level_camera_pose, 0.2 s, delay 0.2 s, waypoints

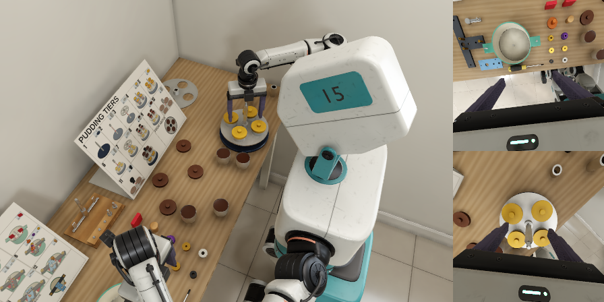R 78 1017 925, 0 100 0, 99 0 15, 105. L -157 862 239, 0 100 0, 38 0 92, 128. Base. Camera 1123, 0 80 60, 100 -1 0
R519754481500600500599500515105 L461715310500600500538500592128 B500500500

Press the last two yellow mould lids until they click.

R519754481500600500596500473105
